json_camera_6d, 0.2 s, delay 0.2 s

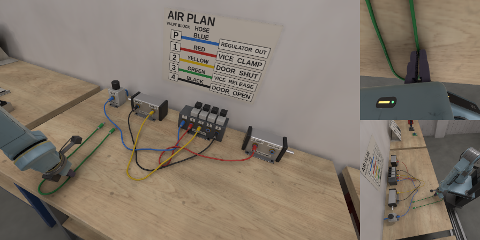R -370 181 614, -1 55 84, 99 14 -9, 4. Base. Camera 571, 8 -79 -60
{"arm": {"position": [-0.370, 0.181, 0.614], "rotation": [0.167, -0.824, 0.542, 0.986, 0.142, -0.087], "gripper": 0.004}, "base": [0.000, 0.000, 0.000]}

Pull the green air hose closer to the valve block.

{"arm": {"position": [-0.325, 0.200, 0.594], "rotation": [-0.032, -0.834, 0.551, 0.996, 0.018, 0.086], "gripper": 0.000}, "base": [0.000, 0.000, 0.000]}
